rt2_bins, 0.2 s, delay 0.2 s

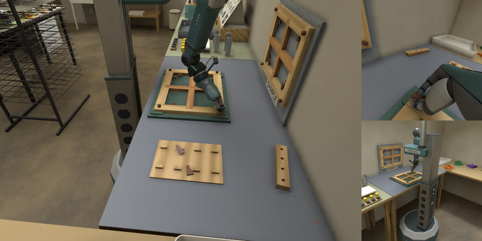R 342 -302 850, 48 5 -87, 9 -100 0, 4, tips 15 32 124, 16 59 126, 7 44 74. Base. Camera 113 -1041 1366, 6 79 -62, 100 -7 1

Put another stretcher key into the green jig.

0 128 128 128 128 128 128 243 129 128 128 128 128 128 129 129 127 128 128 128
